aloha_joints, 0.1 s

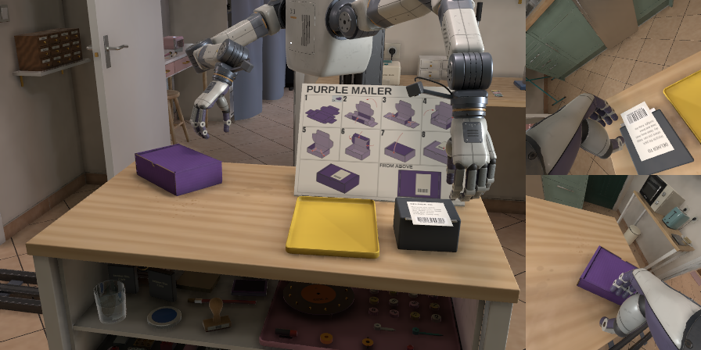R joints 67 1 -81 93 37 -89 81, 494 148 125, -12 8 -99, 99 12 -11, 51, tips 15 14 124, 21 80 125, 4 80 125, -12 81 122, -27 83 109. L joints -4 108 -51 55 139 -45 7, 269 822 146, -17 -30 -94, -45 -82 34, 31, tips 15 -24 124, 21 -70 125, 4 -70 125, -13 -71 121, -27 -73 110. Torso joints 715. Base. Camera 1049 1548 541, -42 -84 -34, -89 45 -1
[-0.069, 1.880, -0.882, 0.969, 2.428, -0.790, 0.116, 0.32, 0.015, -0.024, 0.124, 0.021, -0.070, 0.125, 0.004, -0.070, 0.125, -0.013, -0.071, 0.121, -0.027, -0.073, 0.110, 1.170, 0.020, -1.409, 1.618, 0.654, -1.556, 1.413, 0.53, 0.015, 0.014, 0.124, 0.021, 0.080, 0.125, 0.004, 0.080, 0.125, -0.012, 0.081, 0.122, -0.027, 0.083, 0.109, 0.715, 0.000, 0.000, 0.000]

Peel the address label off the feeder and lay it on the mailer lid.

[-0.083, 1.881, -0.865, 0.972, 2.417, -0.790, 0.129, 0.33, 0.015, -0.023, 0.124, 0.021, -0.070, 0.125, 0.004, -0.070, 0.125, -0.013, -0.071, 0.122, -0.027, -0.073, 0.110, 1.169, 0.023, -1.408, 1.609, 0.657, -1.546, 1.405, 0.53, 0.015, 0.013, 0.124, 0.021, 0.080, 0.125, 0.004, 0.080, 0.125, -0.012, 0.081, 0.122, -0.027, 0.083, 0.109, 0.715, -0.031, 0.026, -0.073]
